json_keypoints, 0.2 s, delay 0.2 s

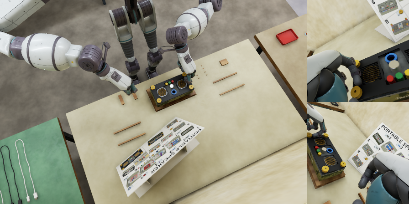R 439 -237 193, -1 0 -100, 83 55 0, 15, tips 24 34 133, 26 83 135, 9 55 92. L 453 102 73, 2 2 -100, -97 -25 -2, 10, tips 15 -37 133, 36 -80 136, 9 -55 90. Base. Camera 861 -262 1185, -29 12 -95, 41 91 -1
{"right": {"points": [439.2, -237.4, 312.7, 424.0, -247.0, 192.7, 453.1, -227.9, 192.6], "thumb": [24.0, 33.5, 133.1], "index": [25.7, 82.8, 134.9], "middle": [8.9, 54.7, 92.4]}, "left": {"points": [451.0, 100.1, 193.2, 438.5, 98.6, 72.9, 467.9, 106.2, 73.6], "thumb": [15.0, -36.5, 132.7], "index": [36.3, -79.6, 135.6], "middle": [8.5, -55.1, 90.0]}, "base": [0.0, 0.0, 0.000]}

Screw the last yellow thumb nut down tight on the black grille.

{"right": {"points": [439.2, -237.5, 312.8, 424.2, -246.9, 192.9, 452.8, -228.0, 192.8], "thumb": [23.8, 33.4, 133.0], "index": [26.3, 83.0, 134.9], "middle": [8.9, 54.7, 92.5]}, "left": {"points": [450.9, 100.0, 193.3, 439.8, 98.8, 73.0, 466.6, 105.7, 73.6], "thumb": [26.4, -38.7, 131.4], "index": [26.3, -75.7, 134.4], "middle": [8.5, -55.1, 89.7]}, "base": [0.0, -0.2, 0.000]}
